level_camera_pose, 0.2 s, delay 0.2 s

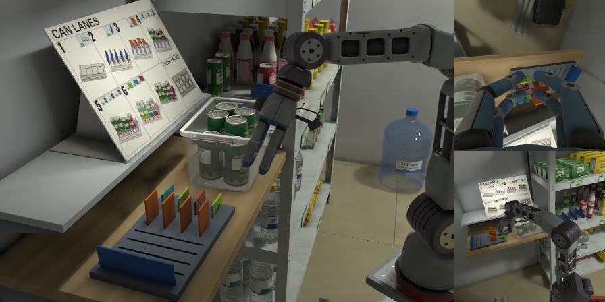R 58 461 887, -39 88 -27, -20 -36 -91, 14, tips 18 -15 146, 18 15 147, -18 15 146, -18 -14 147. Base. Camera 600, 0 44 90, 100 1 0
R515615472461588473480464409014t500500500i500500500m500500500r500500500 B500500500

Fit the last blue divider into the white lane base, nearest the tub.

R494618449463590477478467408014t500501500r500501500
